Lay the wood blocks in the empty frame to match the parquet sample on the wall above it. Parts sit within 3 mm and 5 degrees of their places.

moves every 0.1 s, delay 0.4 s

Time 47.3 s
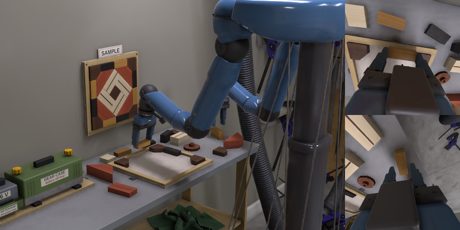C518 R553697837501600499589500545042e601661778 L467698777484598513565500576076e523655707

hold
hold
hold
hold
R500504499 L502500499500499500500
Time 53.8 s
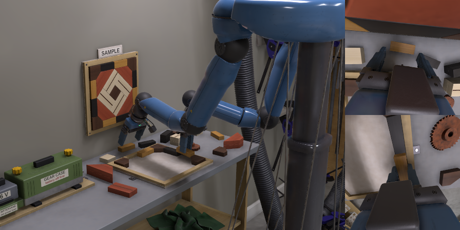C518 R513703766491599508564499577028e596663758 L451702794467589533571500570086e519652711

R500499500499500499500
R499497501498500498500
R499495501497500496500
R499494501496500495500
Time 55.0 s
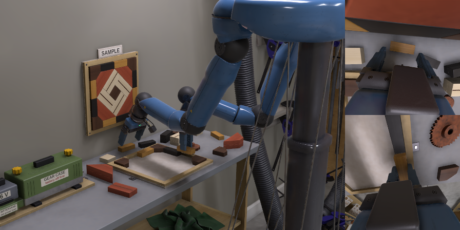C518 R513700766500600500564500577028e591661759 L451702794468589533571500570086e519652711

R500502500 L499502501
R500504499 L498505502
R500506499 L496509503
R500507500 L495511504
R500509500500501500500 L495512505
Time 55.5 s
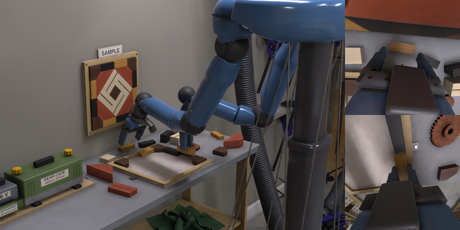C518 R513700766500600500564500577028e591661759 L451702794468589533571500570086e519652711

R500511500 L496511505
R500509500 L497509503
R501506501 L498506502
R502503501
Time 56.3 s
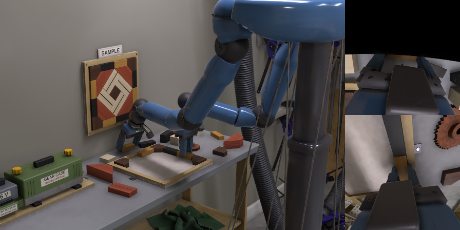C518 R513707766500600500564500576028e592662759 L447710797468589533571500570086e516649715

hold
R501500500500500500510 L500500500499500500460
R501500500500500500508 L500500500499500500460
L501499500500501500460
hold
L500500500500500500460
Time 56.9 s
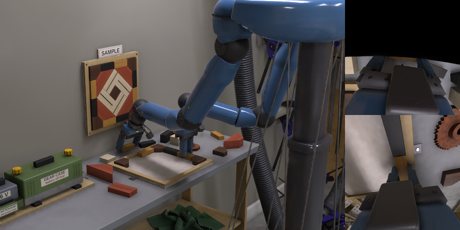C518 R514707766500600500564500577028e592662759 L447710797468589533571500570086e515649715

L500500500500500500490
R500499500 L500499500500500500490
R499493501500499500500 L501498498500500500490
R498486503500497499500 L502496495
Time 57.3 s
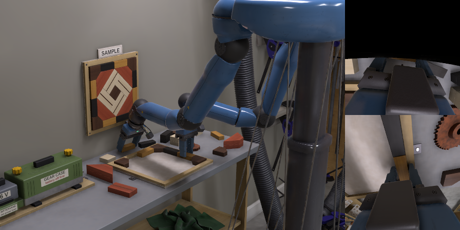C518 R514707766500600500564500577036e593662759 L448710797468589533572500569077e515649715

R497480509500492499500 L506496489
R494478516500487500500 L509497484
R492484522500485500500 L510499480
R490492526500484500500 L510500480
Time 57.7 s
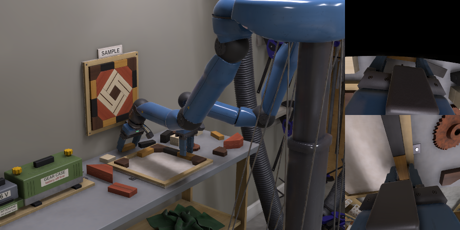C518 R514705767500600500563500577036e592662759 L448709796468589533572500569076e516649715

R489497527500484500500 L508503485
R489499527501484500500 L505504491
R490500527501484500500
R491500526500484500500 L500501499500501500514
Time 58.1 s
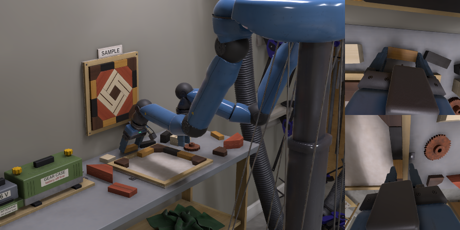C518 R511698775500600500547500588036e587660762 L451708789468589533572500570076e520654709

R492500521500485500500 L500501501
R494500515500487501500
R497499509500491500500
R498499504500496500500
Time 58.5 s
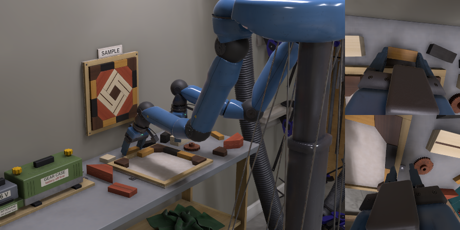C518 R506697787501600500524500597036e582657766 L453710785468589533572500569076e523656704

hold
R500500500501500500500 L500498499
L500494499499500499500
L500490500497500497500
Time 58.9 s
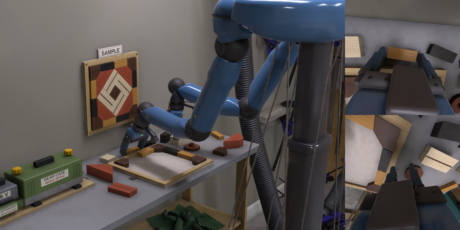C518 R503697793500600500507500600036e578655769 L453710785468589533572500569090e523656705

L500487501494500494500
L500487500490500491500
L500488500487500489500
L500490500486500487500
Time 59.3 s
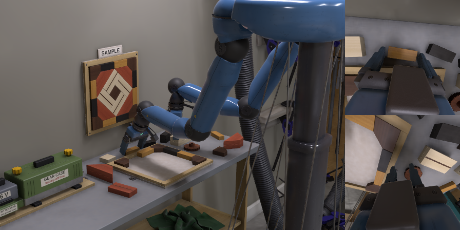C518 R503697793500600501507499600036e578655769 L453708785469589532572500569090e522656705

L500492501487499487500
L500494500488499488500
L500497499490500491500
L500498499493500494500
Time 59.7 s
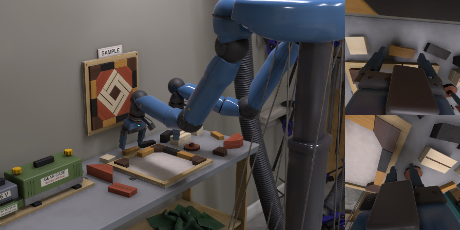C518 R503697793500600501507499600036e578655769 L453703786482597518573501569090e516650713

L500499499497500497500
L500499500
hold
L501499500500500500500
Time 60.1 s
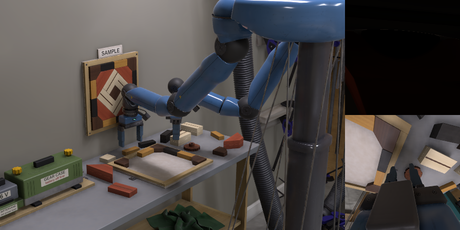C518 R503697793500600501507499600036e578655769 L453702786498600501572500569090e506639723

hold
hold
L500500500
hold
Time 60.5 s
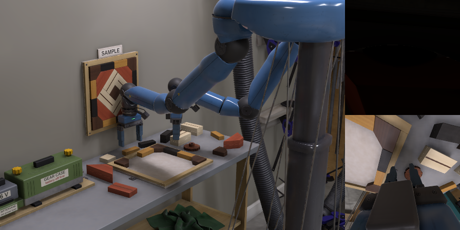C518 R503697793500600501507499600036e578655769 L453701786500600500572500569090e504636725

hold
L500504500
L500510500500501500500
L500514500
L500514500501501500500
L500511500
L500507499
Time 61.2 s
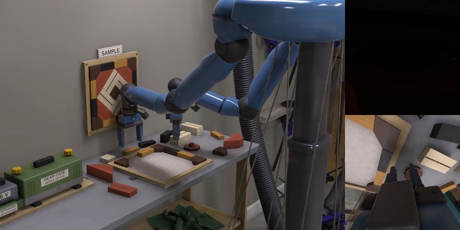C518 R503697793500600501507499600036e578655769 L453702786500600500572500569090e504636725

L500503499
L500501500
hold
L500499500500500500460
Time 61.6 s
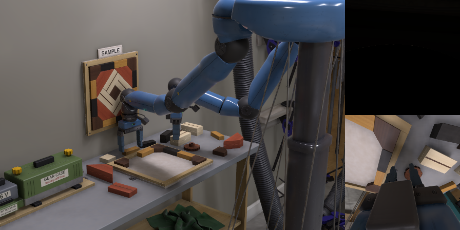C518 R503697793500600501507499600036e578655769 L453708786500600500573500568090e504635726

L500499500500500500460
L500500500500500500460
hold
L500499500500500500460
L500499500500500500490
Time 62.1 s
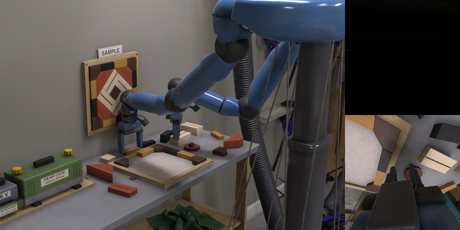C518 R503697793500600501507499600036e578655769 L453709786500600500573500568090e504635726

L500498500500500500490
L501492499500501500490
L501485497500504500500
L501478491500510500500
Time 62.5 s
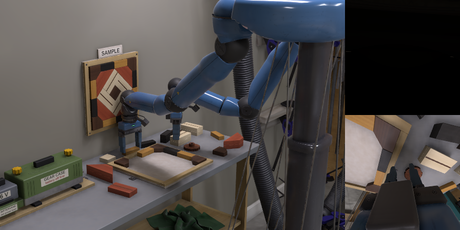C518 R503697793500600501507499600036e578655769 L453709786500600500573500568076e504635726

L502473484500515500500
L503476479500517500500
L503483476500518500500
L503492474500519500500
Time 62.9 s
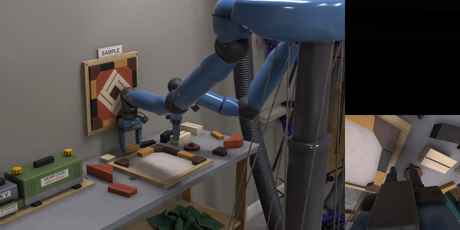C518 R503697793500600501507499600036e578655769 L453706785500600500575500566076e504636725

L503498474499519499500
L503500474499519499500
L503500474500518500500
L503500474500518500500
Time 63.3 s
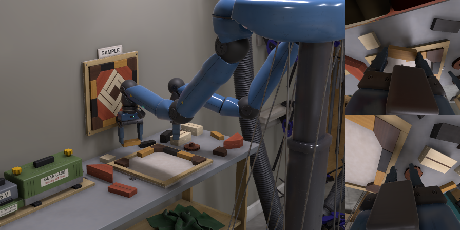C518 R503697793500600501507499600036e578655769 L454696777500600501589500546076e508644718

L503500474500519500500
L503500474500519500500
L503500475500518500500
L503500475500518500500
